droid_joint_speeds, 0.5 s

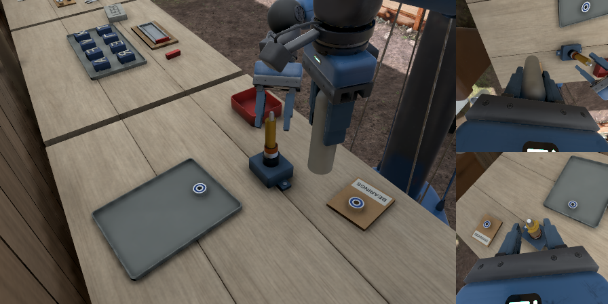R joints 4 -7 107 24 -62 146, 534 -168 139, 63 32 -71, 44 -90 -1, 47. L joints -21 47 64 0 -111 166, 638 -5 274, -1 -1 -100, -59 -81 1, 37. Torso joints 818. Base. Camera 1015 163 591, -53 -52 -67, -65 76 -7

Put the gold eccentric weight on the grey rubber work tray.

[0.00, 0.00, -0.09, 0.02, 0.08, -0.05, 0.51, 0.00, 0.00, -0.01, 0.00, 0.01, 0.00, 0.71, 0.000, 0.000, 0.000, 0.000]
